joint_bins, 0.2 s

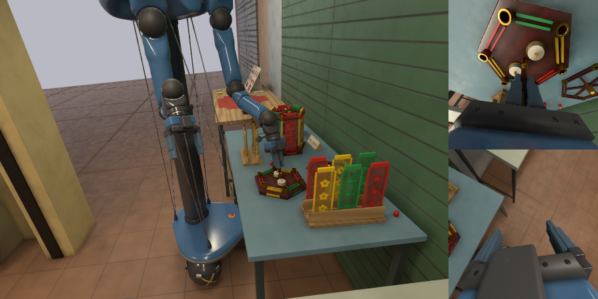R joints 31 -6 129 0 -92 -24, 424 -426 1097, 44 -27 -85, -18 -96 22, 94. L joints -26 12 69 -3 -64 10, 529 14 869, 30 -9 -95, 29 96 0, 13. Torso joints 845. Base. Camera 1017 -905 1447, -60 68 -42, 77 63 -9

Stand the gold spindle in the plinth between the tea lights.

128 128 128 128 128 128 255 128 129 124 128 131 128 1 128 128 128 128
